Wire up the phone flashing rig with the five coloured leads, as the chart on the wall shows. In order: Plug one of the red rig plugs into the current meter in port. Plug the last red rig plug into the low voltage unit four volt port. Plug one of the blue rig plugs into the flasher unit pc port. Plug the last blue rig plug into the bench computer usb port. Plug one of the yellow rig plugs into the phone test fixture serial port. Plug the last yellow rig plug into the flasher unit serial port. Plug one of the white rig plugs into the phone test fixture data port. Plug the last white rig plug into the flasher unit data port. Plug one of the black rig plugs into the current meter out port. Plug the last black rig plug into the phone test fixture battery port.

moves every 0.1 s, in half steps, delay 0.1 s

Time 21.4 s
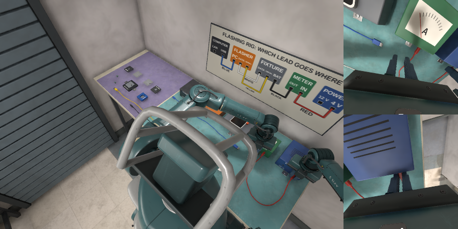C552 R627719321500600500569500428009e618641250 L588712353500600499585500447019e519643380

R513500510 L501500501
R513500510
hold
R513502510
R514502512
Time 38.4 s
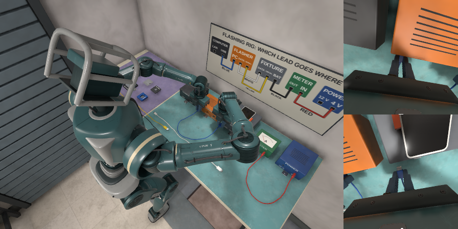C552 R555714392500600500569500427015e552639319 L527720426500600501569501427010e456650444

L511500509
L511500509
L511500512
L512500513
L512500513
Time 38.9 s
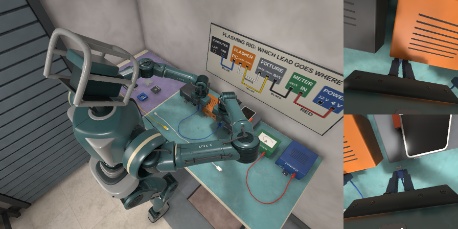C552 R555714392500600500569500427015e552639319 L528720427498600500568501427010e457651443

L512500513
L513500515
L513500515
L511500512
L512500513502500496500
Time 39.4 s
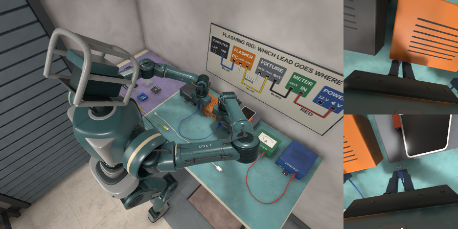C552 R555714392500600500569500427015e552639319 L529720427498600500568501427010e458651442

L513500515
hold
hold
L504502504501500499500
L504502504503498494500
L501500501
